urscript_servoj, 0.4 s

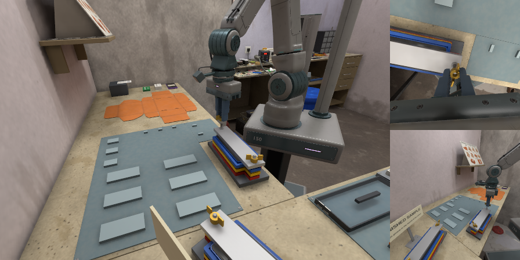R joints 119 10 93 133 -14 48 -170, 332 -166 111, 0 0 -100, -45 -89 0, 16. Torso joints 419. Base. Camera 879 37 371, -77 -43 -47, -47 88 -4
servoj([2.0764, 0.1813, 1.6228, 2.3245, -0.2432, 0.8404, -2.9677])
rq_move(218)
set_torso([0.419])
set_base([0.000, 0.000, 0.0000])

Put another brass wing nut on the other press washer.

servoj([1.9359, 0.2288, 1.5003, 2.3460, -0.3191, 0.8044, -2.8907])
rq_move(255)
